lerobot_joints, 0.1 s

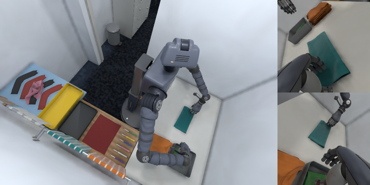R joints 35 55 -52 88 91 -60 -70, 488 -285 962, 7 -9 -99, 11 99 -8, 49, tips 15 15 124, 21 79 125, 4 78 125, -12 79 122, -28 81 109. L joints 37 31 -62 62 88 -56 -80, 496 175 830, 0 7 -100, -1 100 7, 48, tips 15 -15 125, 21 -78 126, 4 -78 126, -12 -79 122, -27 -81 109. Torso joints 890. Base. Camera 48 -497 2085, -10 38 -92, 85 51 12
{"right_j1.pos": 35.4, "right_j2.pos": 55.3, "right_j3.pos": -52.4, "right_j4.pos": 88.3, "right_j5.pos": 90.8, "right_j6.pos": -60.3, "right_j7.pos": -69.9, "right_grip.pos": 51, "right_thumb_x.pos": 15.0, "right_thumb_y.pos": 14.8, "right_thumb_z.pos": 124.5, "right_index_x.pos": 21.2, "right_index_y.pos": 78.6, "right_index_z.pos": 125.1, "right_middle_x.pos": 4.2, "right_middle_y.pos": 78.4, "right_middle_z.pos": 124.9, "right_ring_x.pos": -12.5, "right_ring_y.pos": 78.7, "right_ring_z.pos": 121.5, "right_little_x.pos": -27.5, "right_little_y.pos": 81.2, "right_little_z.pos": 109.3, "left_j1.pos": 37.3, "left_j2.pos": 31.4, "left_j3.pos": -62.1, "left_j4.pos": 62.0, "left_j5.pos": 88.2, "left_j6.pos": -55.7, "left_j7.pos": -79.7, "left_grip.pos": 50, "left_thumb_x.pos": 15.2, "left_thumb_y.pos": -15.3, "left_thumb_z.pos": 124.8, "left_index_x.pos": 21.0, "left_index_y.pos": -77.9, "left_index_z.pos": 125.5, "left_middle_x.pos": 3.5, "left_middle_y.pos": -78.4, "left_middle_z.pos": 125.5, "left_ring_x.pos": -12.3, "left_ring_y.pos": -79.0, "left_ring_z.pos": 121.7, "left_little_x.pos": -27.1, "left_little_y.pos": -81.1, "left_little_z.pos": 109.3, "t1.pos": 889.9, "forward.pos": 0.0, "left.pos": 0.0, "turn_left.pos": 0.0}

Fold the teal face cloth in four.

{"right_j1.pos": 35.4, "right_j2.pos": 55.2, "right_j3.pos": -52.4, "right_j4.pos": 88.2, "right_j5.pos": 90.8, "right_j6.pos": -60.3, "right_j7.pos": -69.9, "right_grip.pos": 51, "right_thumb_x.pos": 15.2, "right_thumb_y.pos": 14.8, "right_thumb_z.pos": 124.5, "right_index_x.pos": 21.2, "right_index_y.pos": 78.5, "right_index_z.pos": 125.1, "right_middle_x.pos": 3.9, "right_middle_y.pos": 79.1, "right_middle_z.pos": 124.9, "right_ring_x.pos": -12.1, "right_ring_y.pos": 79.2, "right_ring_z.pos": 121.1, "right_little_x.pos": -27.6, "right_little_y.pos": 81.2, "right_little_z.pos": 109.3, "left_j1.pos": 35.9, "left_j2.pos": 29.6, "left_j3.pos": -59.3, "left_j4.pos": 56.8, "left_j5.pos": 93.0, "left_j6.pos": -56.5, "left_j7.pos": -87.6, "left_grip.pos": 50, "left_thumb_x.pos": 15.4, "left_thumb_y.pos": -15.5, "left_thumb_z.pos": 124.8, "left_index_x.pos": 21.0, "left_index_y.pos": -78.0, "left_index_z.pos": 125.5, "left_middle_x.pos": 3.5, "left_middle_y.pos": -78.2, "left_middle_z.pos": 125.5, "left_ring_x.pos": -12.3, "left_ring_y.pos": -79.2, "left_ring_z.pos": 121.8, "left_little_x.pos": -27.1, "left_little_y.pos": -81.3, "left_little_z.pos": 109.3, "t1.pos": 889.9, "forward.pos": 0.0, "left.pos": 0.0, "turn_left.pos": 0.0}
